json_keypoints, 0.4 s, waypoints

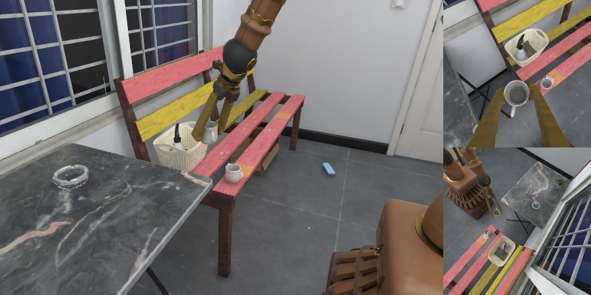R 774 -121 807, 41 -22 -89, -49 -87 -1, 69. Camera 349 752 1249, 35 -82 -46, -92 -40 2
{"arm": {"points": [724.9, -95.0, 913.4, 796.0, -82.2, 807.7, 752.3, -160.0, 806.5]}}

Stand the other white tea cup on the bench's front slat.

{"arm": {"points": [718.2, -228.6, 863.5, 786.9, -234.2, 757.5, 735.5, -295.0, 757.3]}}
